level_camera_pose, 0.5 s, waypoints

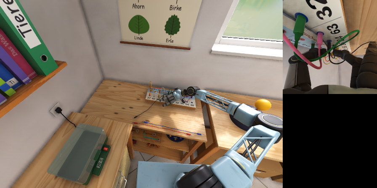R 273 855 798, -56 70 44, -65 -4 -76, 15, tips 0 -20 158, 30 120 162, 0 18 160, -30 121 160. Base. Camera 930, 0 72 70, 100 0 0
R568714449444570544435496424015t500500500i500500500m500500500r500500500 B500500500

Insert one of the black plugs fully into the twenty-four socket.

R568713450444571543435494425015t500501500i500505495m500499500r500504497
